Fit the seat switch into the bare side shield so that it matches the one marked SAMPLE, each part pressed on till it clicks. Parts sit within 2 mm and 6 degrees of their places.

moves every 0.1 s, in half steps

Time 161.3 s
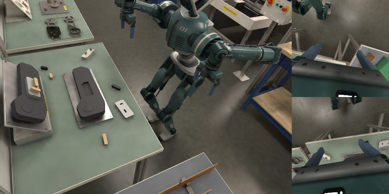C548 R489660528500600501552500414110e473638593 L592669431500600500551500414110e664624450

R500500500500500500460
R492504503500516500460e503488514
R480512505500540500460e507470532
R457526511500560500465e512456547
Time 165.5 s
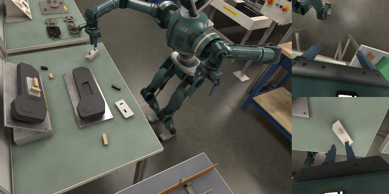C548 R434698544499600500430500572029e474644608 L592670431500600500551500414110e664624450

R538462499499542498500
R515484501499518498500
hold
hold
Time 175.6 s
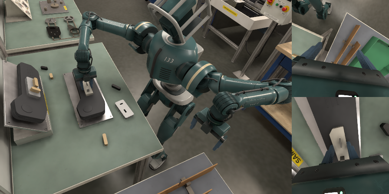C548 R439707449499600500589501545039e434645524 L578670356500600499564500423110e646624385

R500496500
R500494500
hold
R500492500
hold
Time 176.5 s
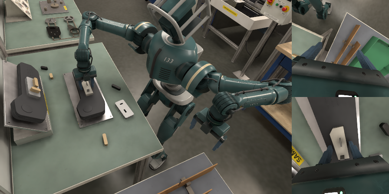C548 R439706449499600499589501545052e434645524 L578669355500600500564500423110e646624385

R500500500
R502492499
R502482499500496500500
R509470497500480500500
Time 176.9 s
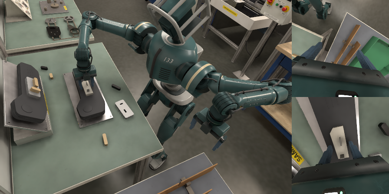C548 R439705449500600500589501546052e434644524 L578669355500600500564500423110e646624385

R523462492500460500528
R543464483500436500500e500478477
R559474475502416499500
R568486472502406499500
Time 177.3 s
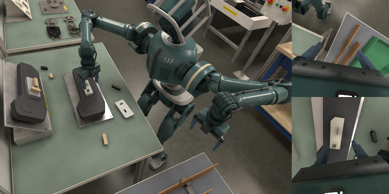C548 R448697446500600500561500579074e434640520 L578669355500600499564499423110e646624385

R570496471500404500500
R572500470500404500500
R572502470500404500500
R572502470500404500500e502496440
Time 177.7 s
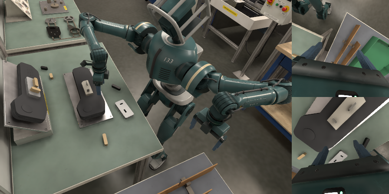C548 R463697439500600500495500600080e433640508 L578669355500600500564500423110e646624385

R570504471500404500500e505492441
R570506471500406500500
R570510471500404500500
R570514471500404500500
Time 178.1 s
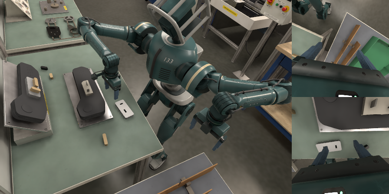C548 R477698433499600500431499572080e435640494 L578669355500600500564500423110e646624385

R567518474500406500500
R562524476499406498500
R553530477499404498500
R539534484500404500500
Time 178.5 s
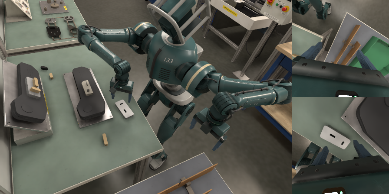C548 R491703428500600500401500510080e438644481 L578669355500600500564500423110e646624385

R526536489498406501500e511520471
R515534495498412501500e507518483
R508530497500424500500e503514490
R504522499500454500500
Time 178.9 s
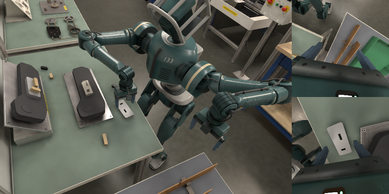C548 R495710426500600500414500449080e440648477 L578670355500600500564500423110e646624385

R499514498
R500506500
R500502500
R500502500500500500500
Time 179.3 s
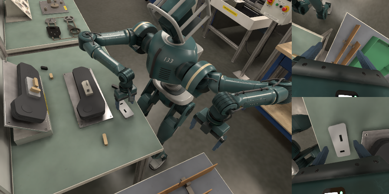C548 R495712426500600500418500443080e440649476 L578670355500600500564500423110e646624385

hold
hold
hold
R497520503
R495540504500500500487
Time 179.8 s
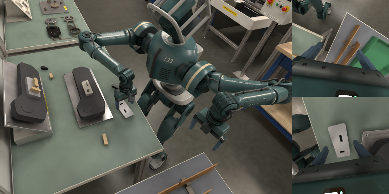C548 R494714426500600500418500443080e439650477 L578669355500600500564500423110e646624385

R495544504
R498534501500500500460
R500518500500500500460
R500506500500500500460
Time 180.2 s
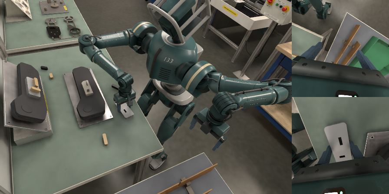C548 R494721427500600500418500443055e439654477 L578669355500600500564500423110e646624385

R500502500500500500490
R500500500500500500490
R500492500500500500490
R500480500500504500500
R498462501500524500500
